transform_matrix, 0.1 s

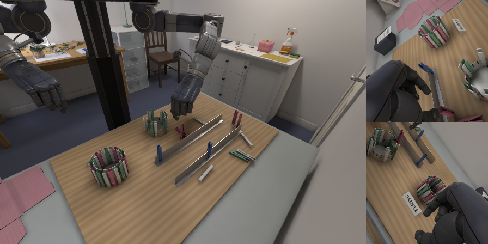R 404 -168 182, 0 0 -100, 70 72 0, 14, tips 15 27 125, 15 68 125, 6 44 74, -10 40 66, -21 39 59. L 507 196 130, 0 -1 -100, -49 87 0, 15, tips 15 -26 124, 15 -67 125, 7 -44 74, -10 -41 66, -22 -40 59. Base. Camera 942 -14 473, -70 36 -61, 42 90 4
right matrix: -0.718 0.696 0.003 0.404 0.696 0.718 0.000 -0.168 -0.002 0.002 -1.000 0.182; gripper: 0.014; thumb: 0.015 0.027 0.125; index: 0.015 0.068 0.125; middle: 0.006 0.044 0.074; ring: -0.010 0.040 0.066; little: -0.021 0.039 0.059
left matrix: -0.870 -0.493 0.000 0.507 -0.493 0.870 -0.005 0.196 0.002 -0.004 -1.000 0.130; gripper: 0.015; thumb: 0.015 -0.026 0.124; index: 0.015 -0.067 0.125; middle: 0.007 -0.044 0.074; ring: -0.010 -0.041 0.066; little: -0.022 -0.040 0.059
base: 0.000 0.000 0.000

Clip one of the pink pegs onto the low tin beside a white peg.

right matrix: -0.718 0.696 0.003 0.404 0.696 0.718 0.001 -0.168 -0.001 0.003 -1.000 0.182; index: 0.015 0.067 0.125
left matrix: -0.888 -0.459 0.000 0.511 -0.459 0.888 0.000 0.205 0.001 0.000 -1.000 0.130; gripper: 0.014; middle: 0.006 -0.043 0.073; little: -0.021 -0.039 0.060
